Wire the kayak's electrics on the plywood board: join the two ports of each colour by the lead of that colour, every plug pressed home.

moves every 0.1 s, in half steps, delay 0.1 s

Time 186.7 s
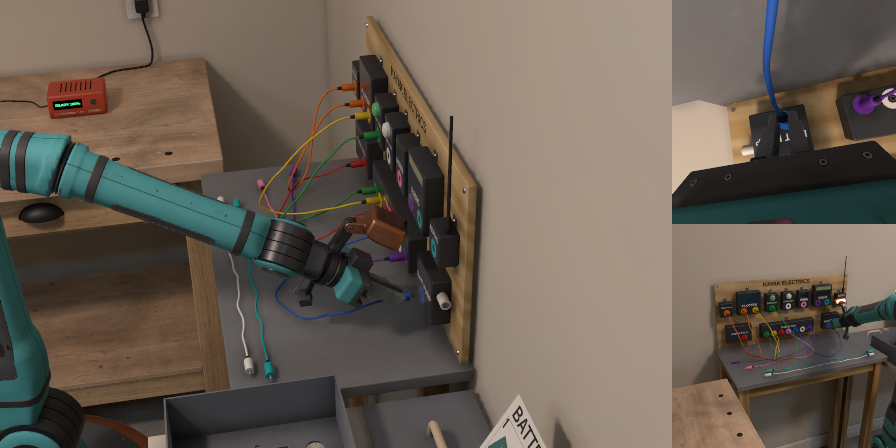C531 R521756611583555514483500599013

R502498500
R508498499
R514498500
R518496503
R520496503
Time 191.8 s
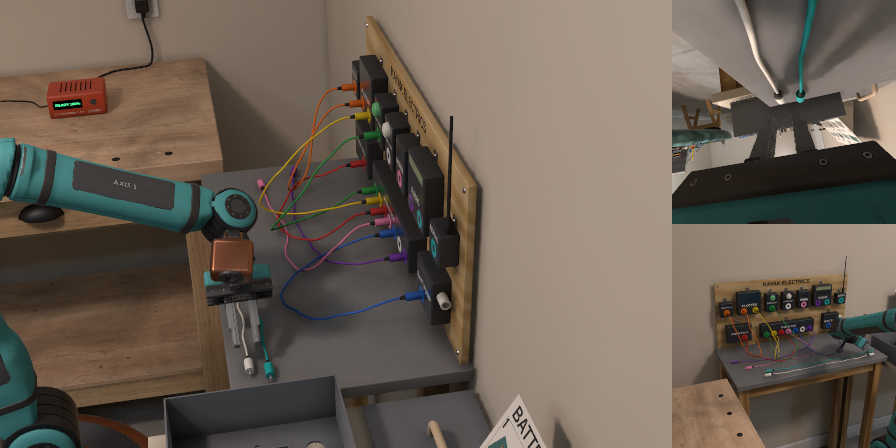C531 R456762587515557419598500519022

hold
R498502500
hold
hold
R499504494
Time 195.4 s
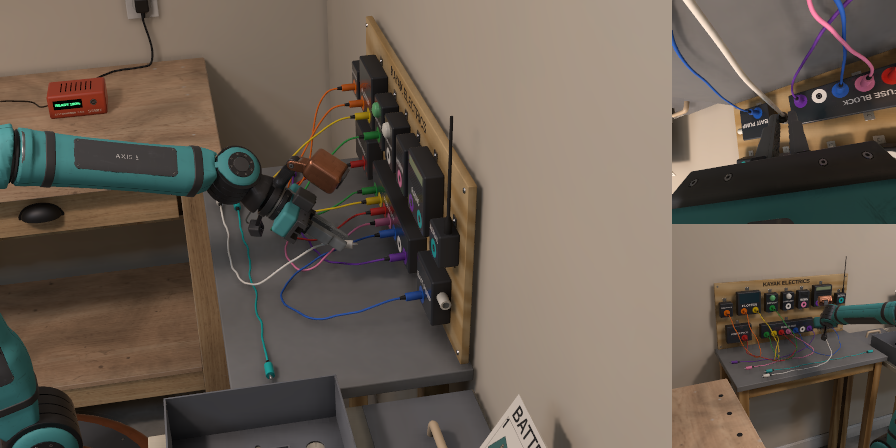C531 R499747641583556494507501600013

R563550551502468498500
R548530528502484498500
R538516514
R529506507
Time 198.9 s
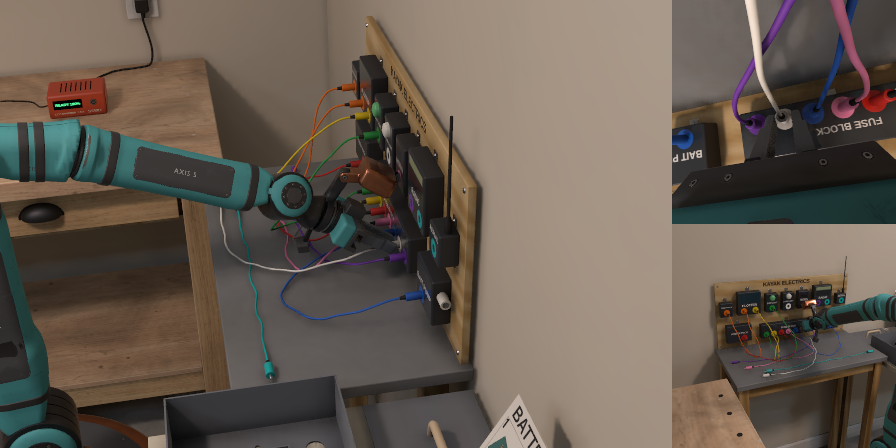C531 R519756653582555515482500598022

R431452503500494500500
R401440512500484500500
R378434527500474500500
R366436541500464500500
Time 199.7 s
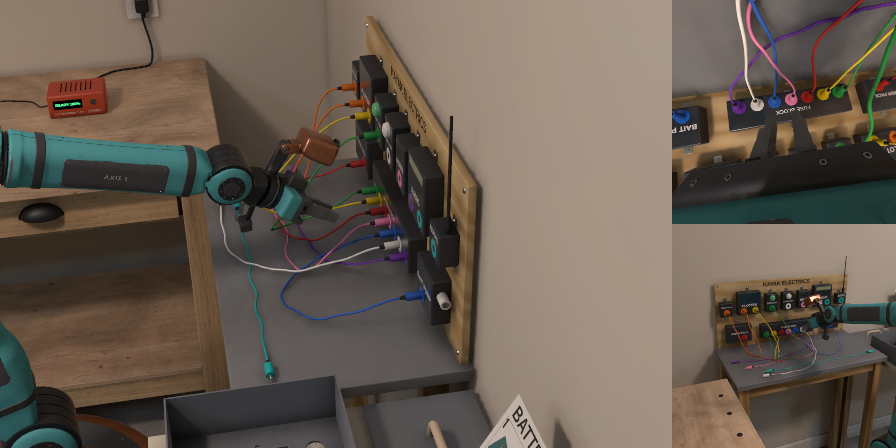C531 R490742661576555534459501591022

R323468618500418502500
R319478631500410500500
R330496639500406500500
R345516643502404502500
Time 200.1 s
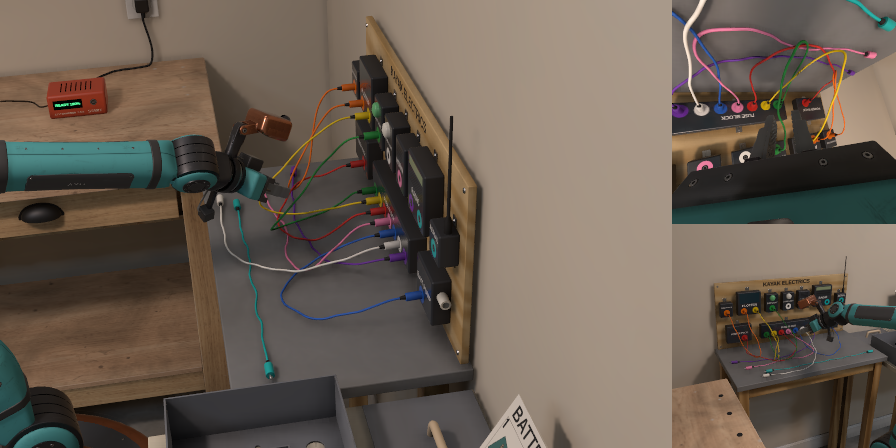C531 R465738677557557560427501568022

R364534642502406502500
R381546639502408502500
R398554632500414502500
R412560622500422502500
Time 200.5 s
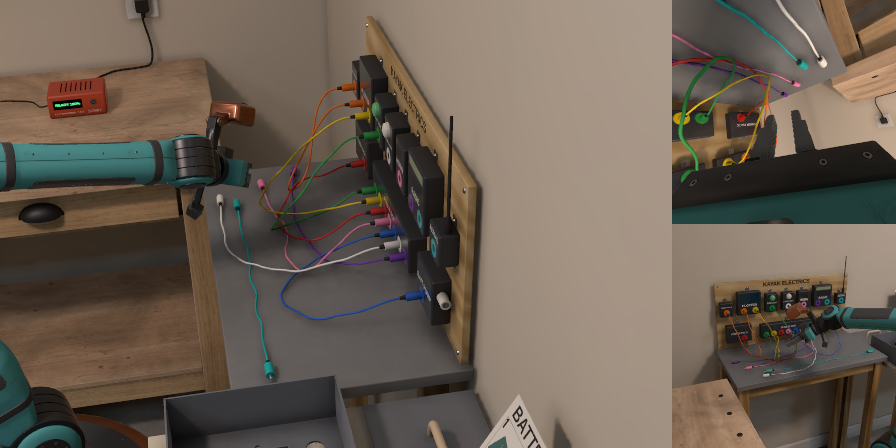C531 R445742698524557579404501528022

R430564608500432502500
R444568594500444502500
R460568573500458502500
R473564552
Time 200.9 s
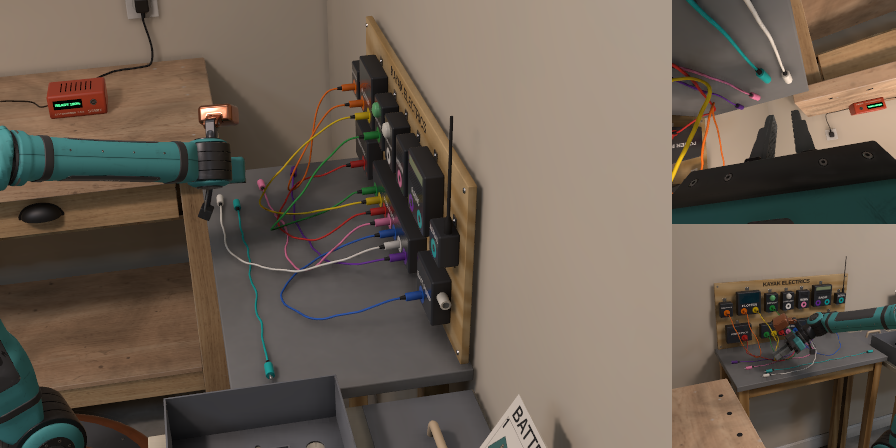C531 R435751714496557582400501495022

R485556532500486502500
R491548519
R494538509
R497530504
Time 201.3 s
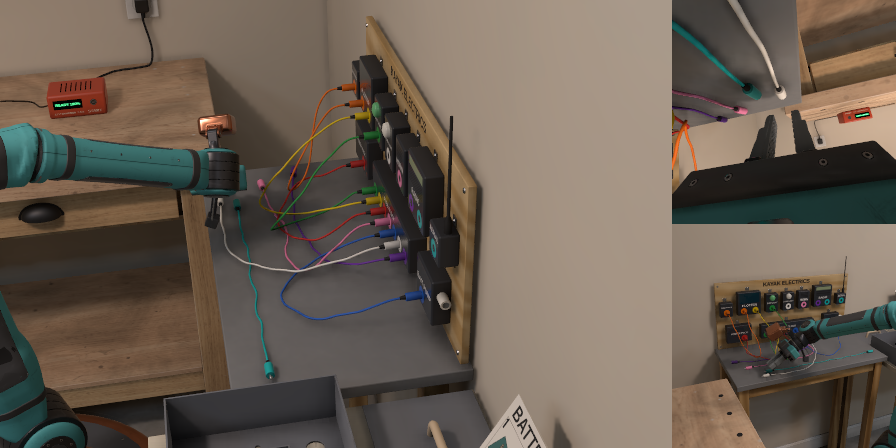C531 R432760719489557581401500486022

R498522500
hold
hold
hold
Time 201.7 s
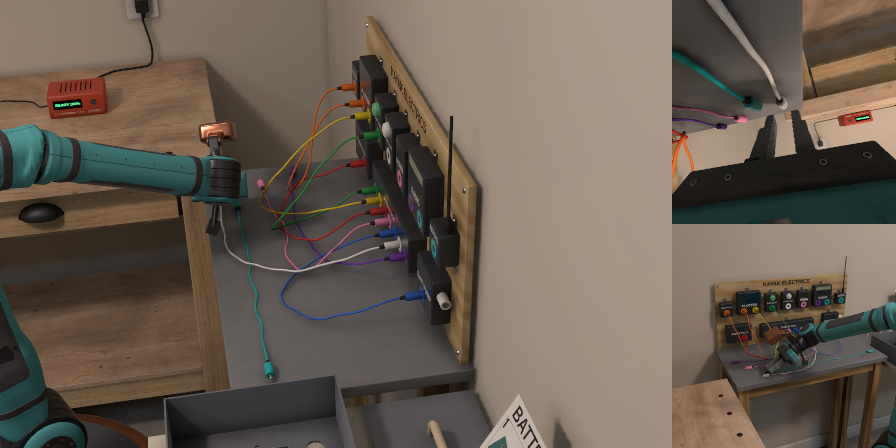C531 R432764720489557581401500486022

hold
R497504506
R496510510
R495522515
R495528515
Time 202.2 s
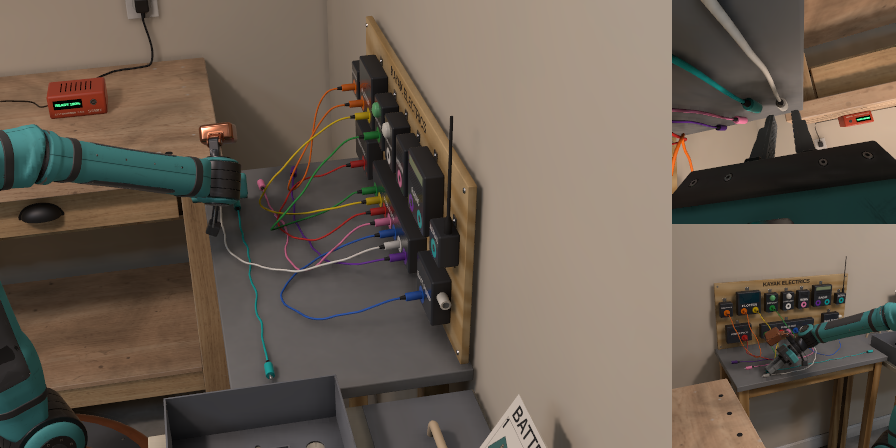C531 R432765720489558581401500486022

R496530514
R497526508
hold
hold
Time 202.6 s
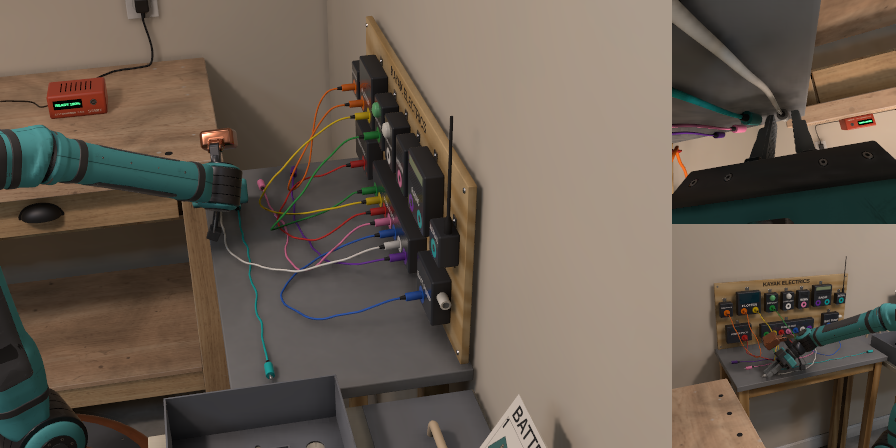C531 R432769723489558581401500486022

hold
R498500498500498500478
hold
hold
R498500498500500500500
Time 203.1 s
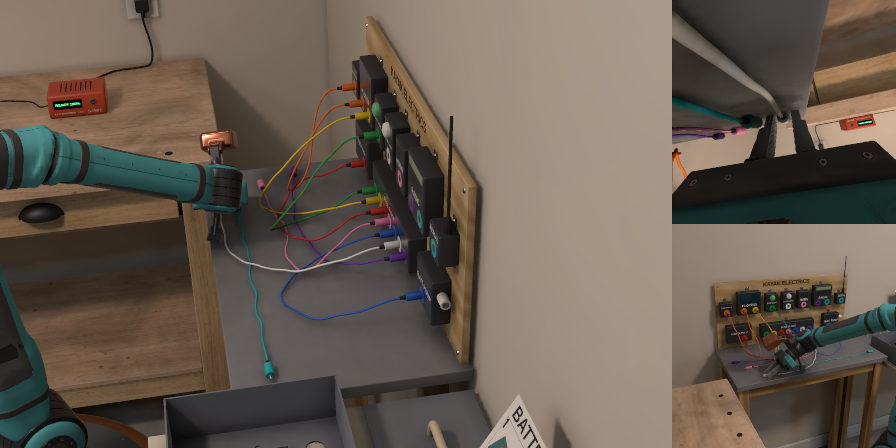C531 R432770723488557581401500486022

hold
hold
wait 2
R498486500
R498466498
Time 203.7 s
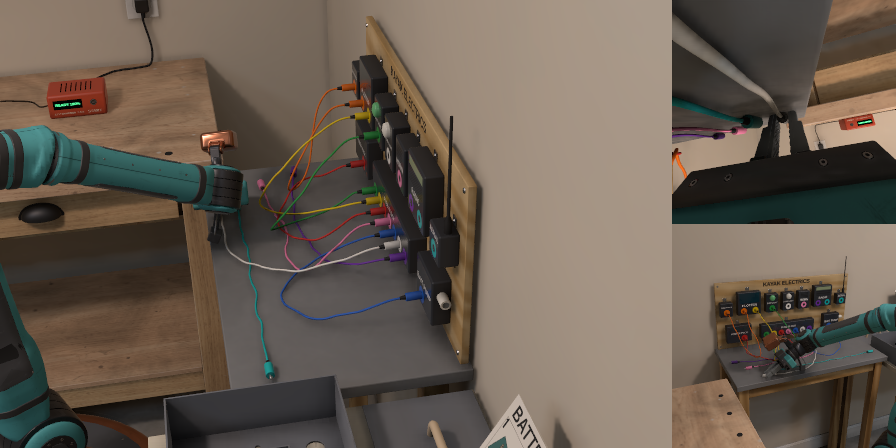C531 R432770722488557581401500486014

R507426493500506500500
R521390483500514500500
R544358467500530500500
R569344450500544500500
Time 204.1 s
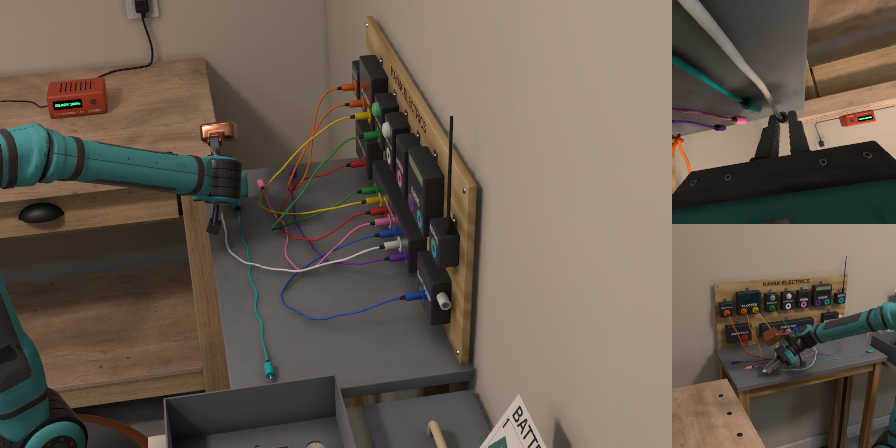C531 R433762722490557581401500488014

R596342430500562500500
R621350414500576498500
R641360401500590498500
R653370391500598498500
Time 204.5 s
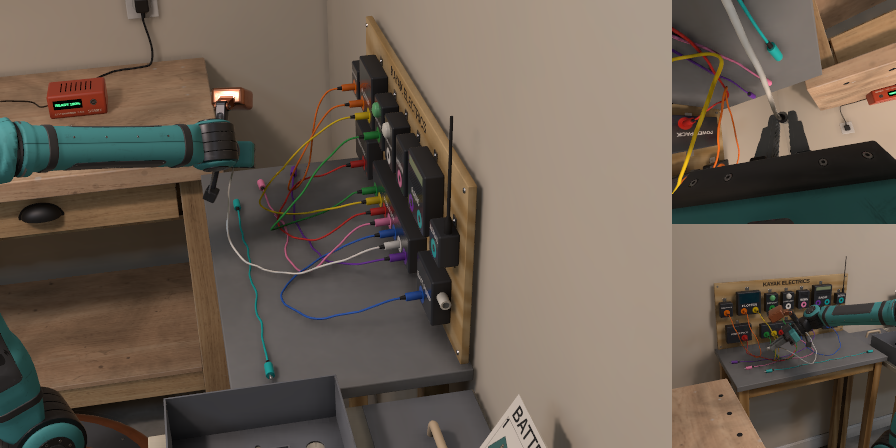C531 R445740714510558581401499513014

R655384389500600498500
R651398391501598496500
R645420394501594496500
R638442398501590496500
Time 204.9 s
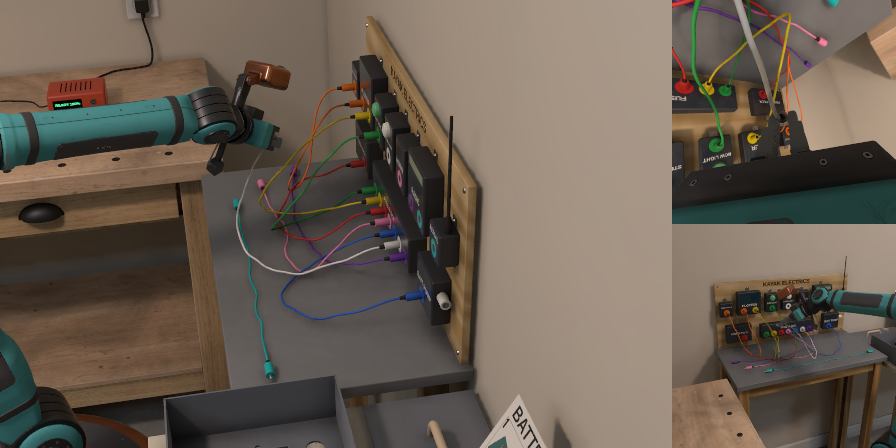C531 R467723698546558567418499558014

R633462402501586496500
R630486407499582496500
R625504413499576496500
R615520427498566498500
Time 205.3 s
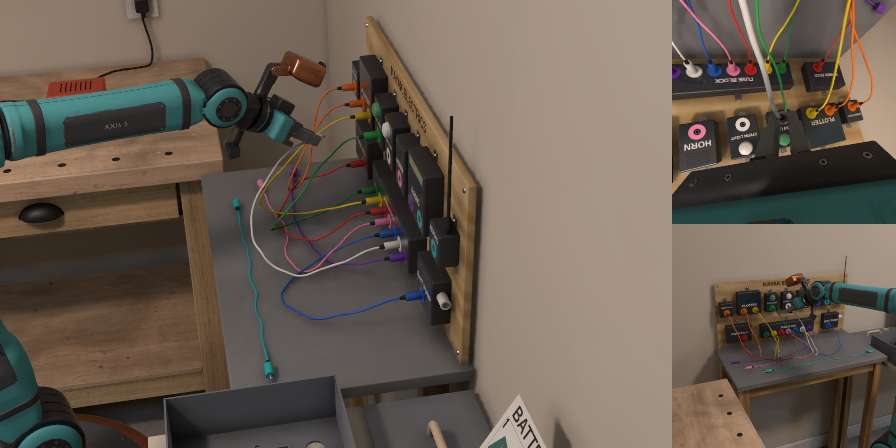C531 R487716684571558541451499587014

R600526443498552498500
R578526466498536498500
R559522483
R543512495
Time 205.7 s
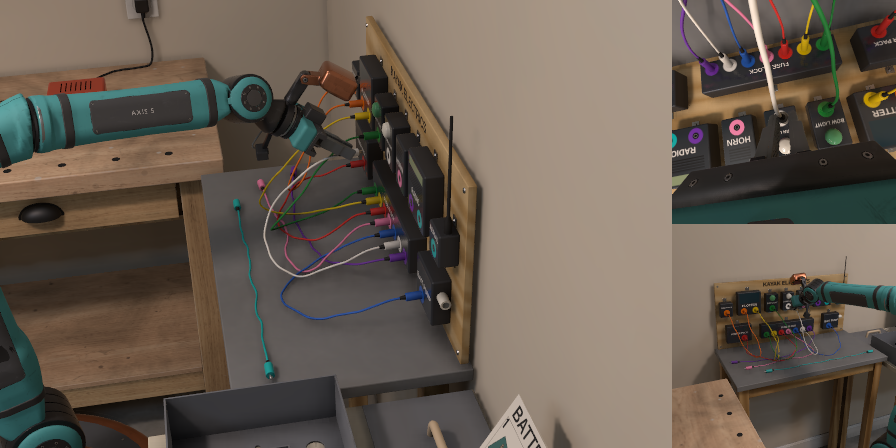C531 R503719674580558518478499598014

R532506501
R524500502
R516500503
hold
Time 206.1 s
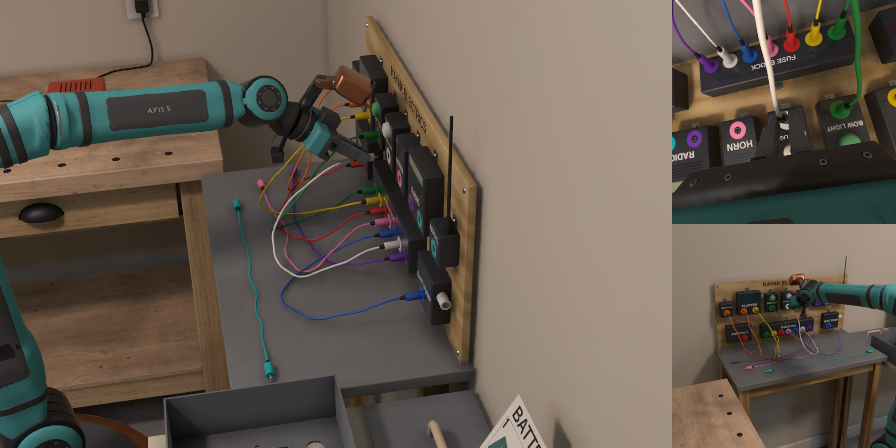C531 R509721674581557514483500598014

R504498499
hold
hold
hold
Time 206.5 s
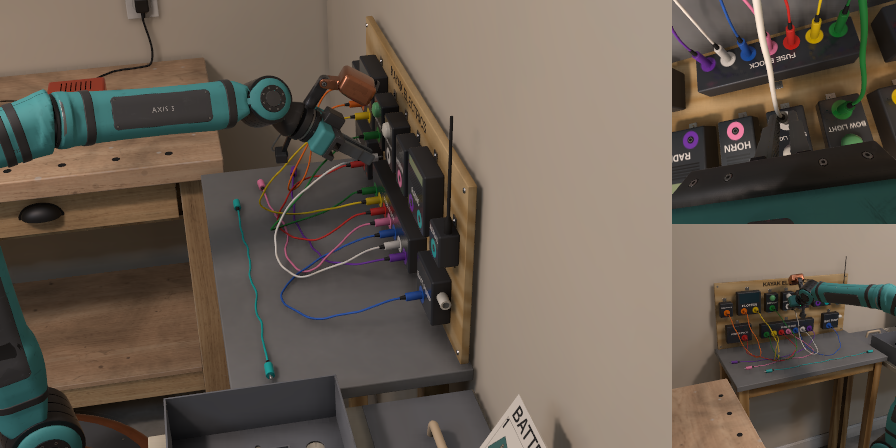C531 R511721674581557514482500598014

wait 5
R502496498
R506496499
R512496500
R516496503
R520496503
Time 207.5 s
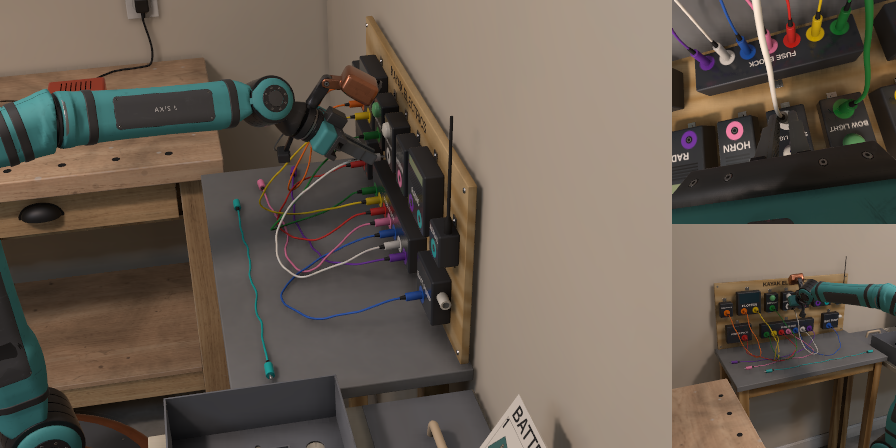C531 R512721674581557514483500598014

R522498503500500498500
R522500503
R520500503501500496500
R520500503
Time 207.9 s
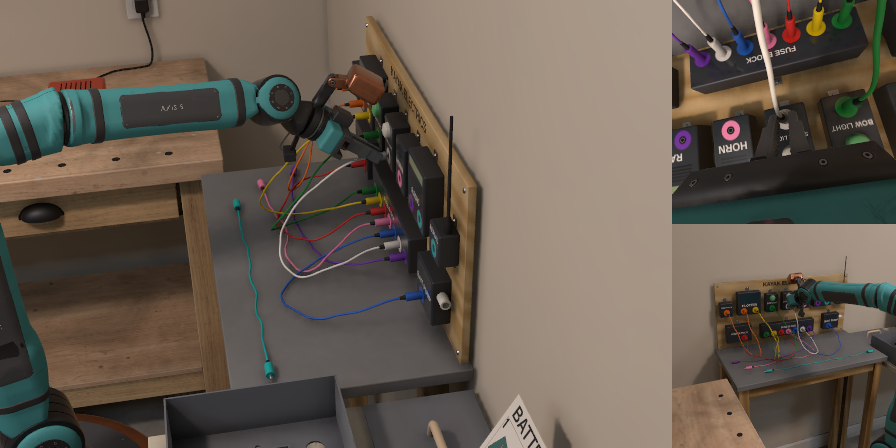C531 R514721675581557514483500598014

R520500503
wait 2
R504498501500500500500
R498496500
R496496499500500502500
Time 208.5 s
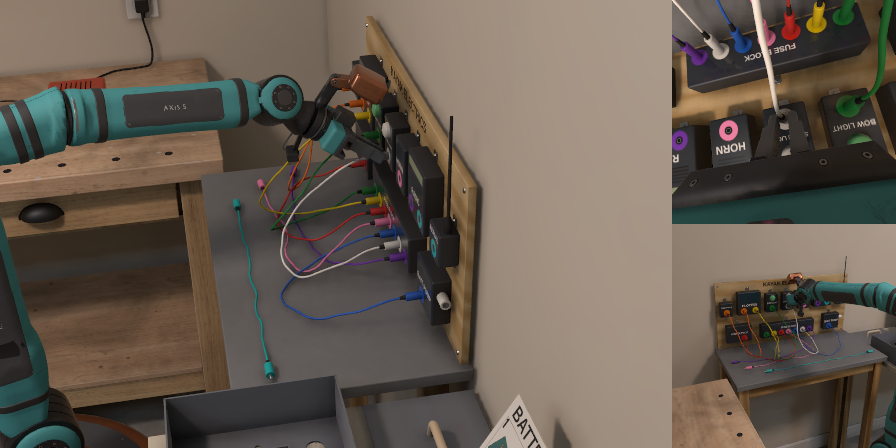C531 R516721675581557514483500598014

hold
hold
hold
hold
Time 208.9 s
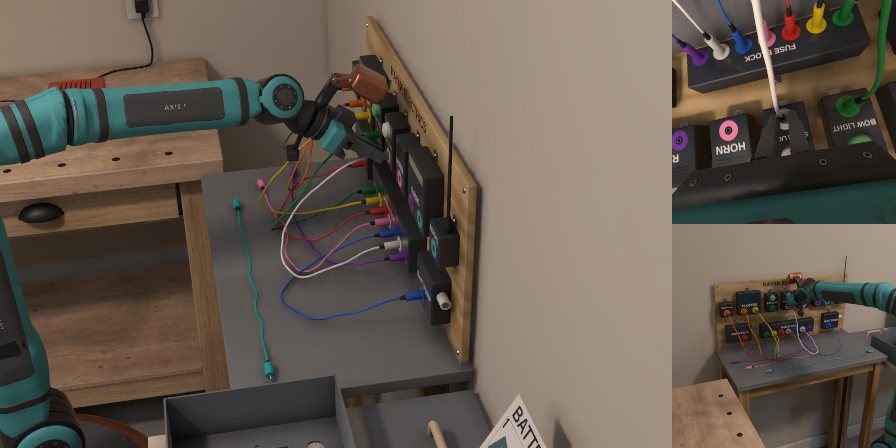C531 R516721675580558514483500598014

R496496497500500500510
R496496497500500500508
hold
R498498500
R494494499
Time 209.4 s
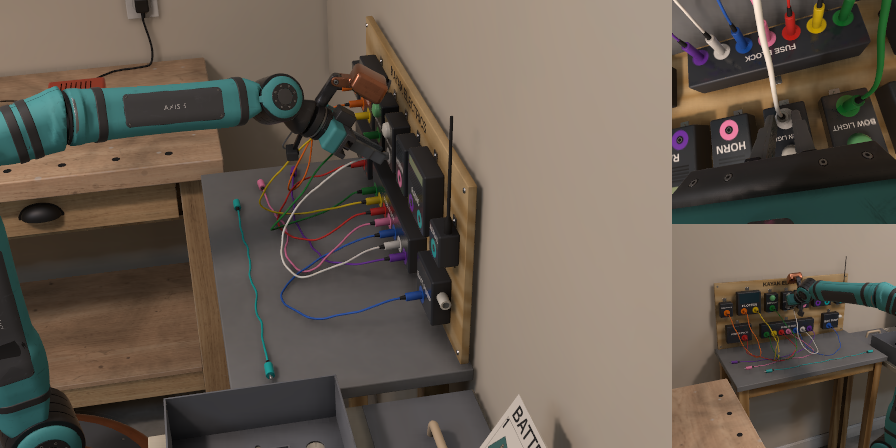C531 R515721675580558514483500599022

R486488498
R470478499500496500500
R449466504500490500500
R428460519500478500500
R410460540500462500500
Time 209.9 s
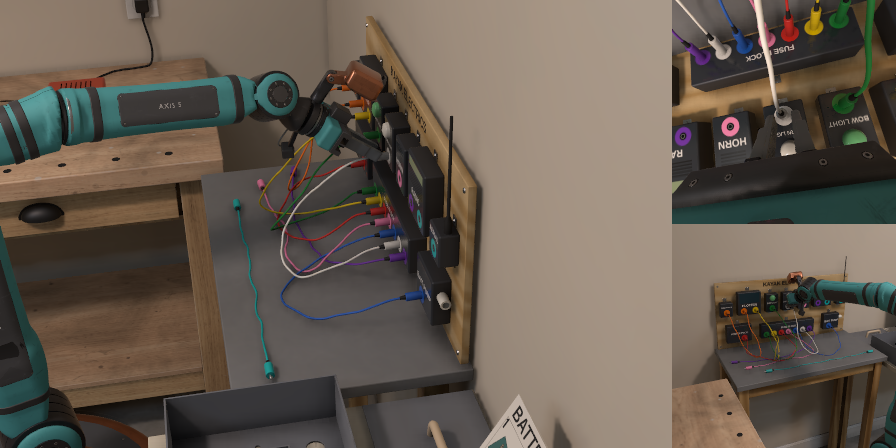C531 R513719675580558515481500598022

R401468563500446500500
R400480583502432500500
R402490596502422500500
R404504604502416498500
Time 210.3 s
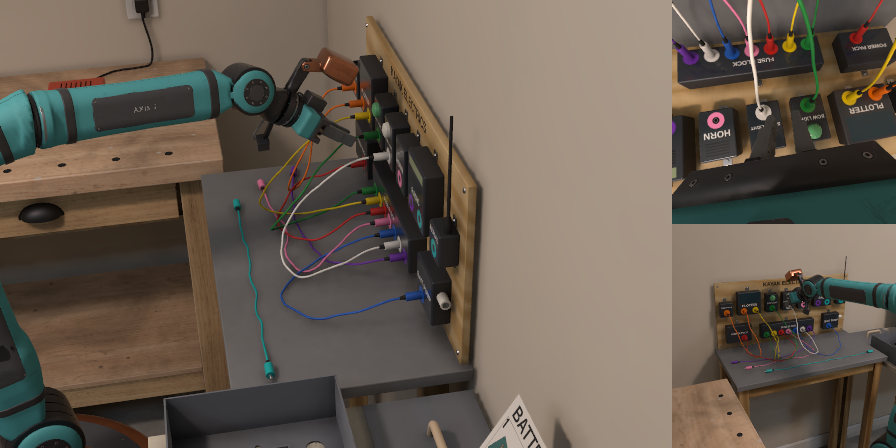C531 R499714682575558532460501592022

R403514610502414498500
R398534617502408498500
R391556626502402500500
R384580631504396501500
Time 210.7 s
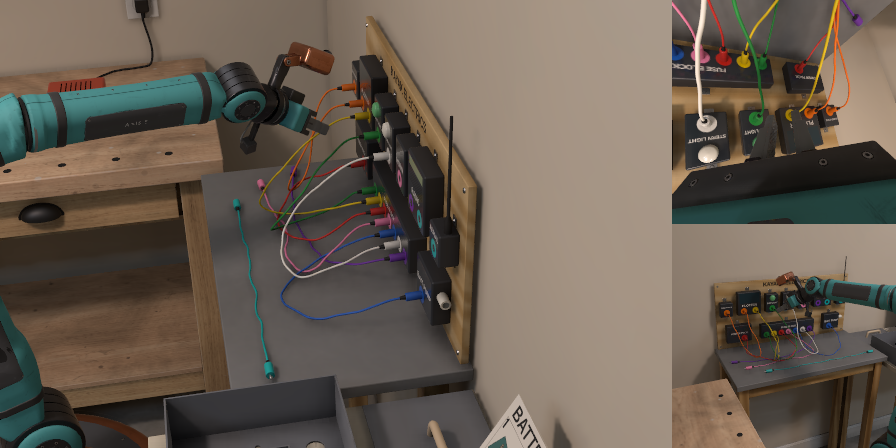C531 R485716697556558559427501568022

R382600633504394501500
R382616629504396501500
R389628622504402501500
R402634608504416503500
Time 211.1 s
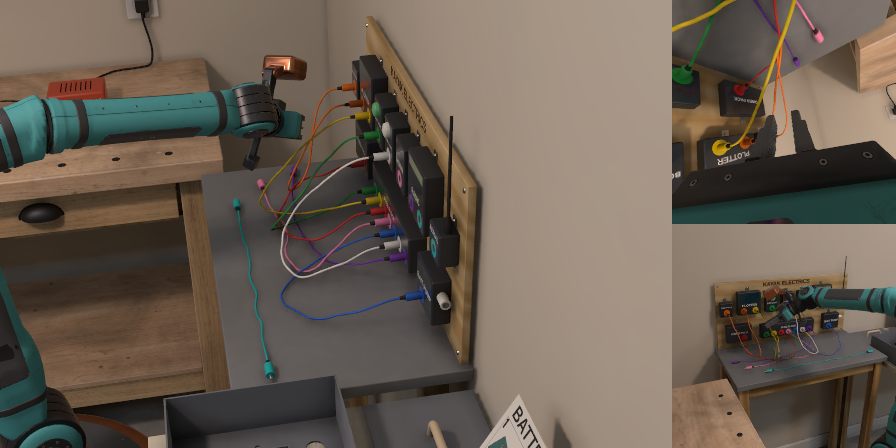C531 R469729716519558579403501523022

R419636590502430502500
R441626567502450502500
R460610546502468502500
R477588527
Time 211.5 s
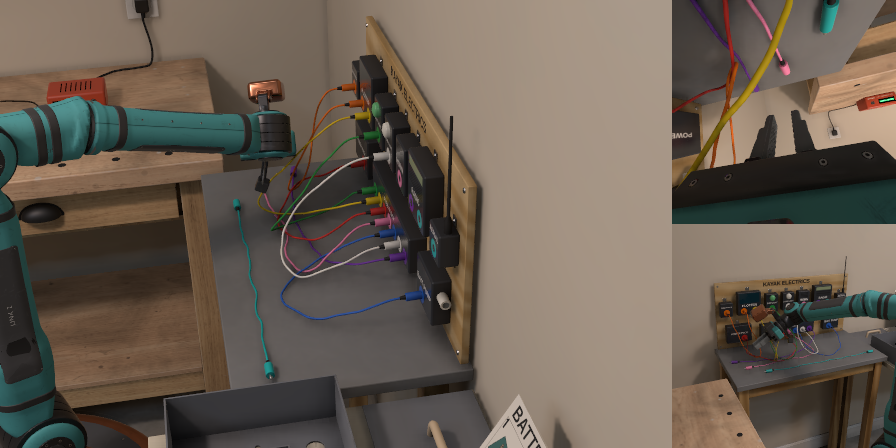C531 R456749731488558581401501484022

R488564514
R493546505500496500500
R496530501
R498520500
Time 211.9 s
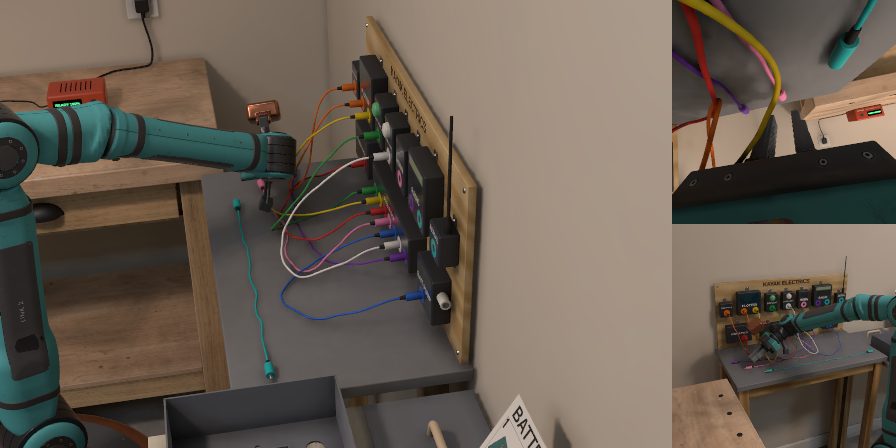C531 R453761735481557580403500477022

hold
hold
hold
hold
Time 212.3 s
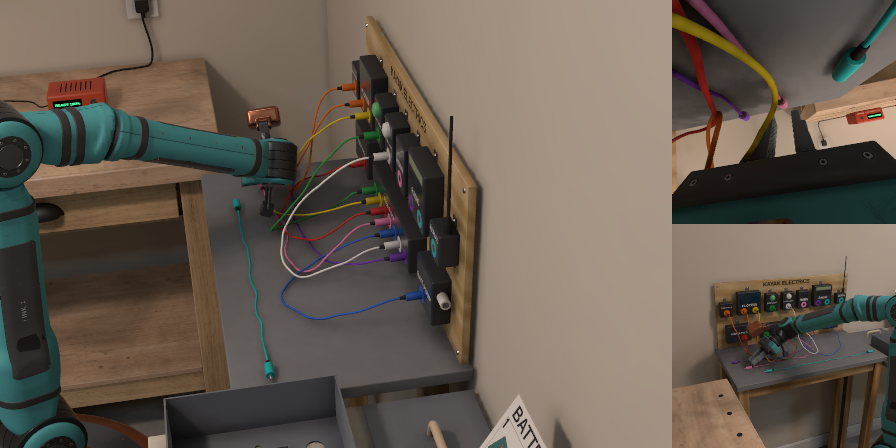C531 R453764735481557580403500477022

R495504503
R494510509
R494522515
R493528517
R494528511
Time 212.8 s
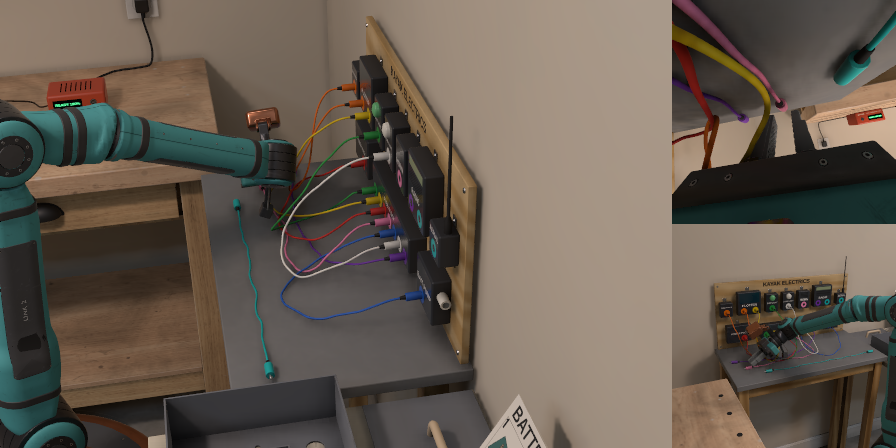C531 R453765736481557580403500477022

R497524506
R498514502
hold
hold
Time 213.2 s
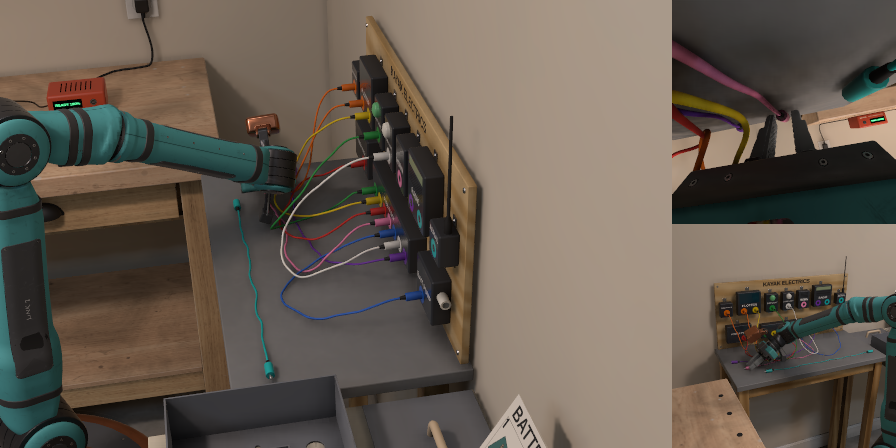C531 R453769738481557580403500477022

R498500498500500500478
hold
hold
hold
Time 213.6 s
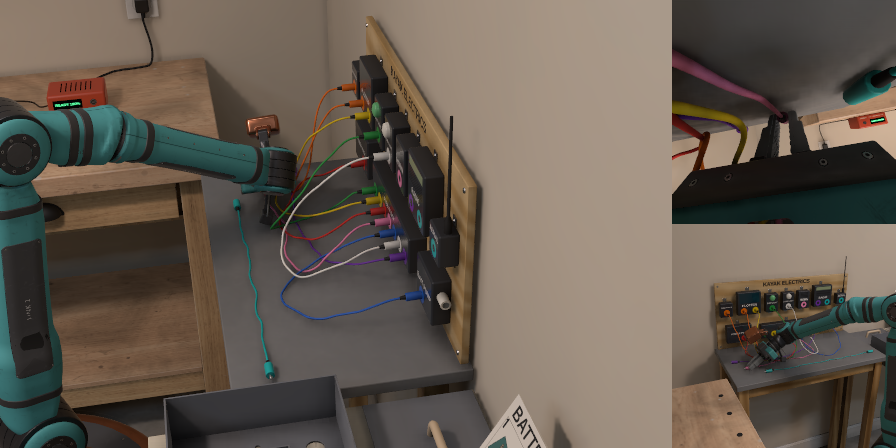C531 R453770738481557580403500477014

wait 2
R496490499
R490480498
R476460496
R461444492
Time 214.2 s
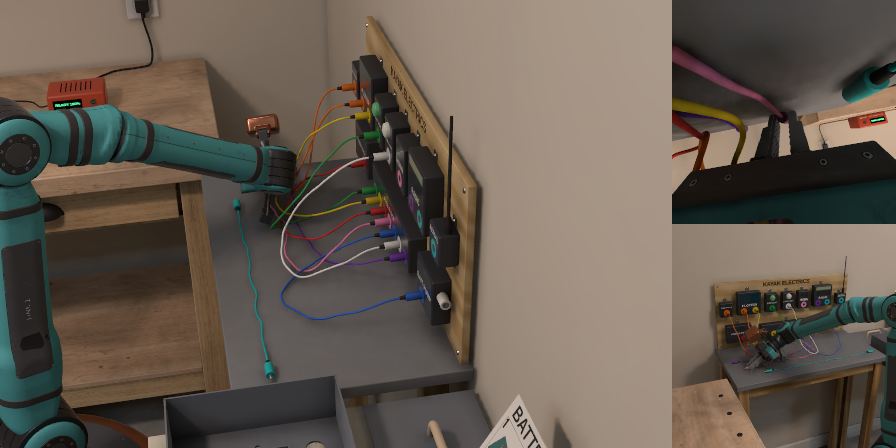C531 R452769738481557580403500477014

R441432489
R428430484
R419438475498506500500
R421452465494514499500
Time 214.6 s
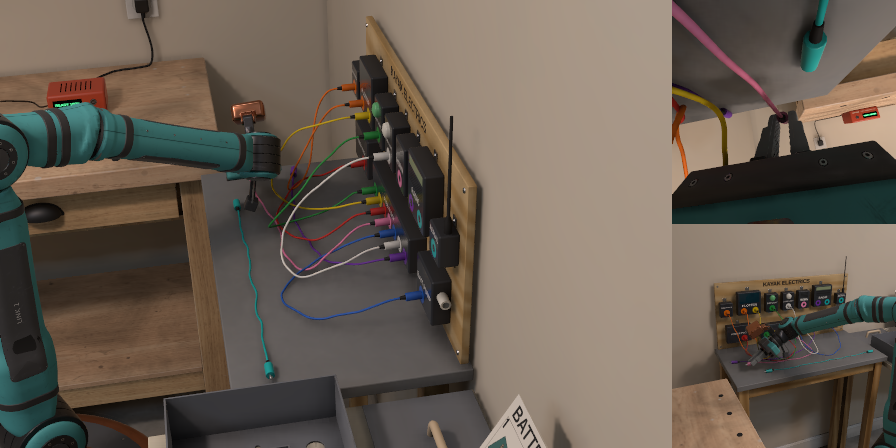C531 R444760737481557580403500477014

R430468446488528498500
R443482428482542499500
R468492408478558498500
R489496391476570500500
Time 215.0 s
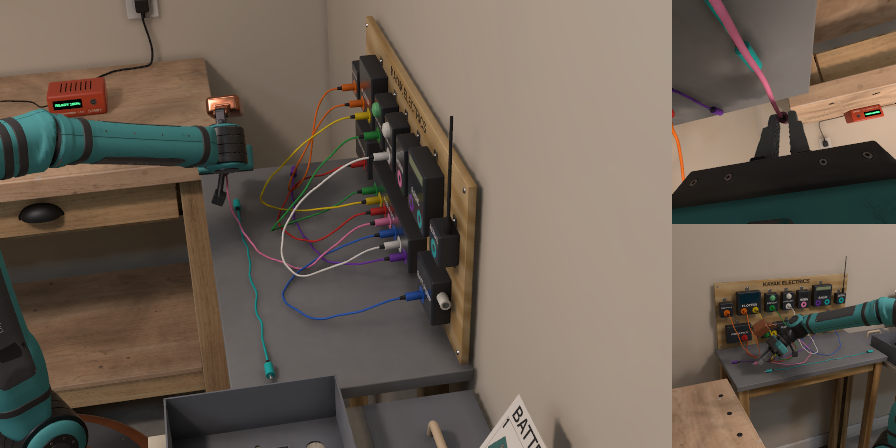C531 R434755729492562578400499491014

R509498378477580502500
R521498370479588503500
R526494362486590502500
R529490359490590500500
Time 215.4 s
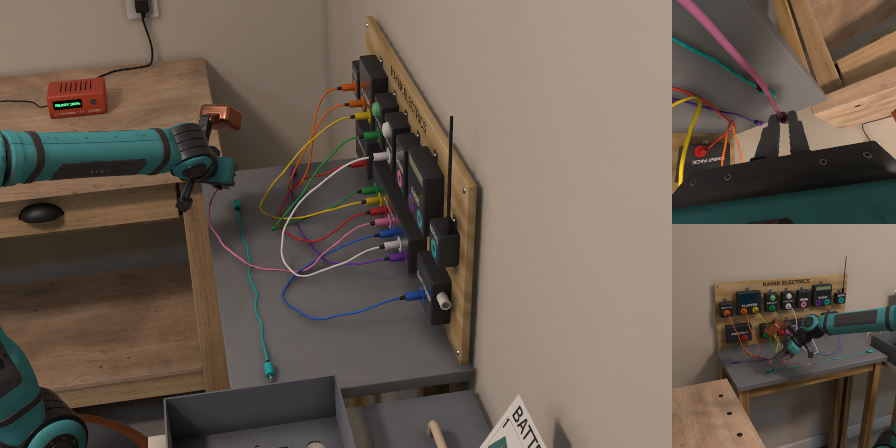C531 R435755712520571567405498530014

R529482355494590499500
R530474349496592499500
R531466343498592498500
R532454335501592496500
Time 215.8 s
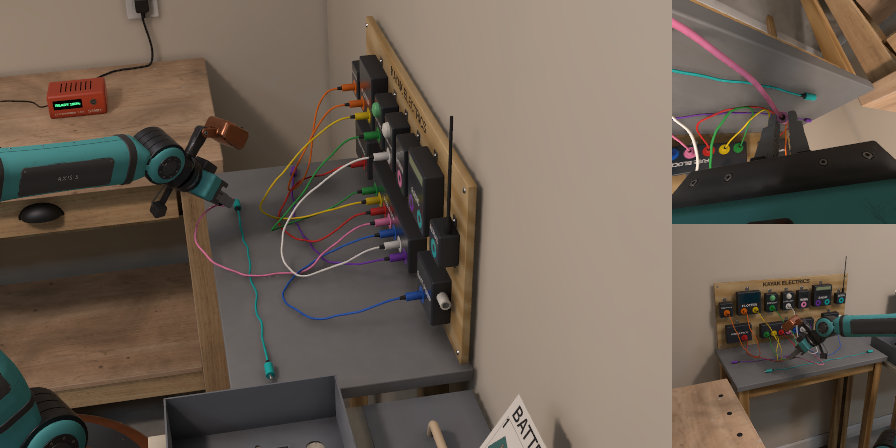C531 R439753691546573550427499569014

R535440331501588492500
R547420335504580488500
R563402346503568484500
R593386363503552480500
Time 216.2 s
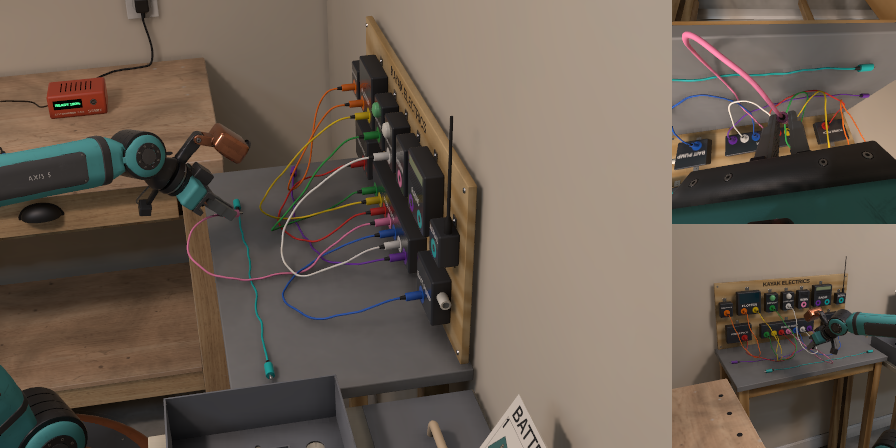C531 R445745667565571527462499593014

R622378384503538478500
R652376409503524478500
R673382432502512478500
R687400459501506482500
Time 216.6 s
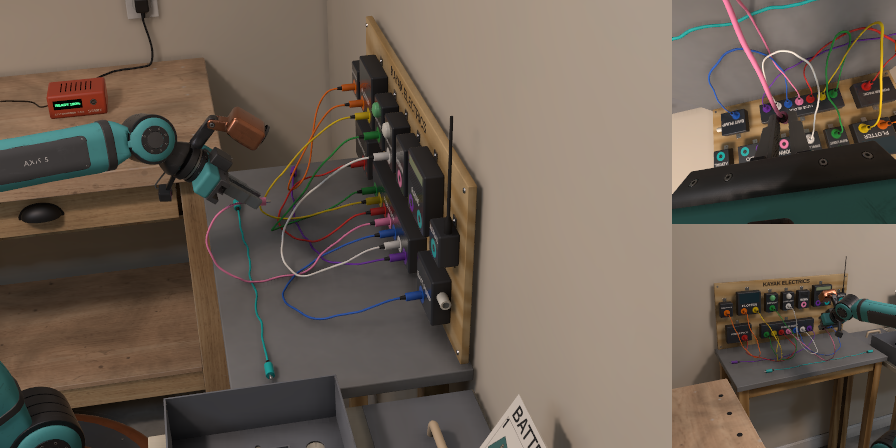C531 R462728650576563516481499598014

R689424482500502486500
R684458503
R672490515
R651512520
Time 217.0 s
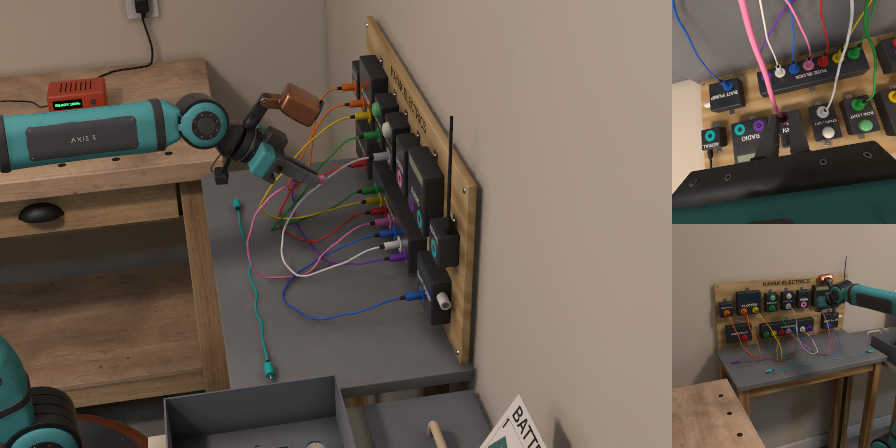C531 R489717647580558515482499598014

R626524520
R593522515
R565516510
R545508507
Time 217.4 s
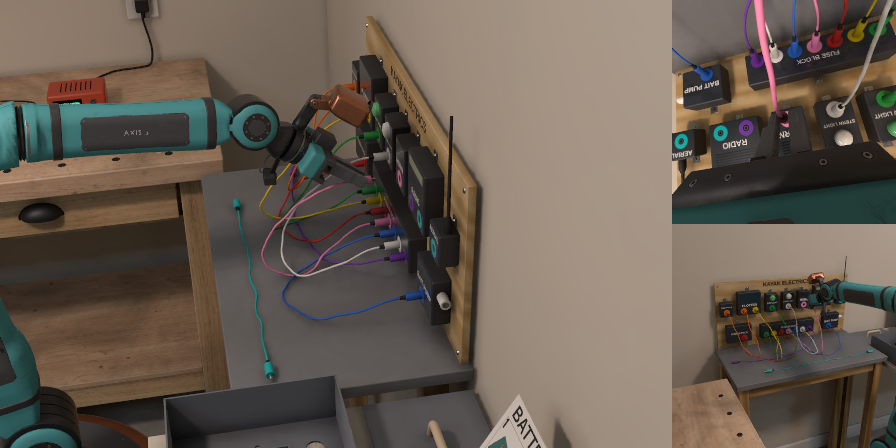C531 R508720650580558515482500598014

R532502505
R524500504
R516498503
hold
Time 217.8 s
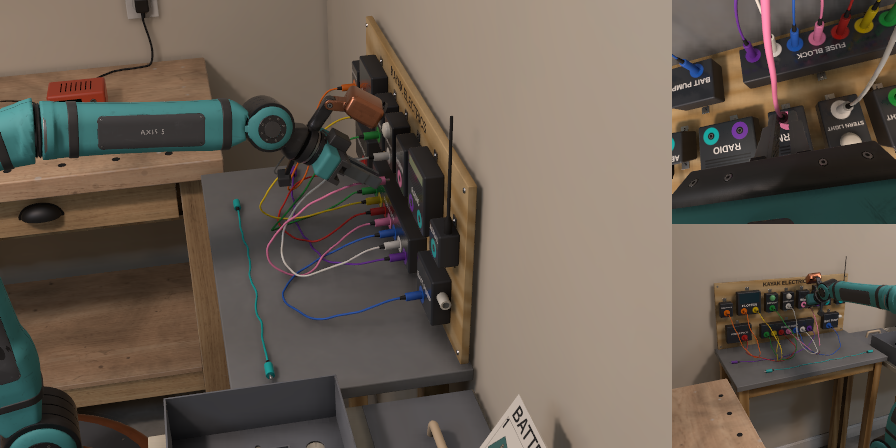C531 R513721651580558515482500598014

R504498501
hold
hold
R504498501
R508498501
